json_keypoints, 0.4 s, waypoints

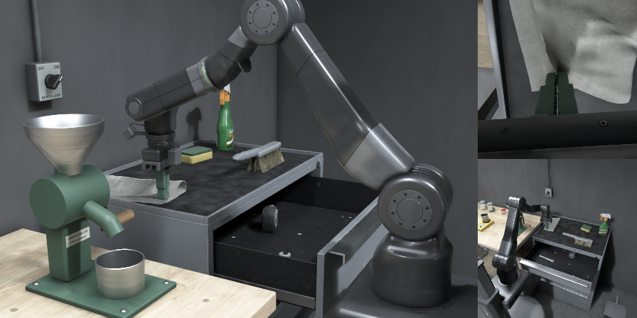R 661 -33 179, 0 0 -100, 17 -99 0, 2. Camera -150 1022 598, 48 -84 -25, -87 -49 -1
{"arm": {"points": [661.0, -32.8, 299.1, 658.9, -22.1, 179.1, 662.6, -43.9, 179.1]}}

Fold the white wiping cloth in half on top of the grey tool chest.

{"arm": {"points": [658.1, -23.9, 305.6, 655.9, -11.8, 185.6, 660.1, -36.4, 185.6]}}
